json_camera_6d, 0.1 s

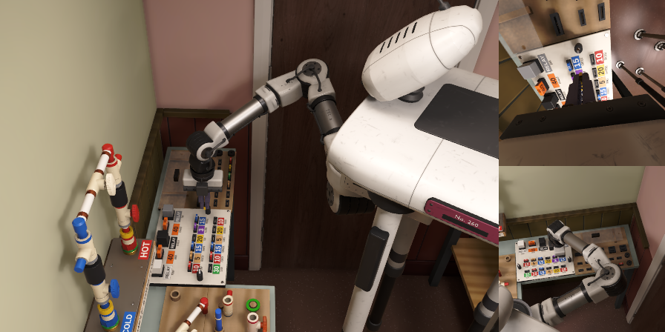R -134 114 1479, -1 75 66, 100 3 -1, 4. Base. Camera 1156, 1 -75 -66
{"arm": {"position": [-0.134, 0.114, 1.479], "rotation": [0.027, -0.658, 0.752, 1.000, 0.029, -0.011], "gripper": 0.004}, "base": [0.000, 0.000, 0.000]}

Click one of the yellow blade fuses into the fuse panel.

{"arm": {"position": [-0.156, 0.154, 1.455], "rotation": [0.028, -0.656, 0.755, 0.999, 0.031, -0.010], "gripper": 0.000}, "base": [0.000, 0.000, 0.000]}
